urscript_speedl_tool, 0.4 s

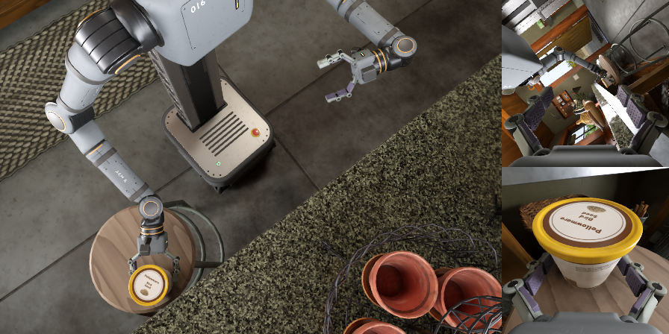R -280 1099 -70, 3 37 -93, -100 0 -3, 106. L 200 910 472, -93 21 -30, 33 83 -45, 106. Camera 1848, 0 97 24, 100 0 0

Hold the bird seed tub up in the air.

speedl(in_tool([0.000, 0.000, 0.013, 0.00, 0.00, 0.00]), a=5) # right
rq_move(0) # right
speedl(in_tool([-0.001, 0.014, 0.015, 0.07, -0.09, -0.14]), a=5) # left
rq_move(0) # left
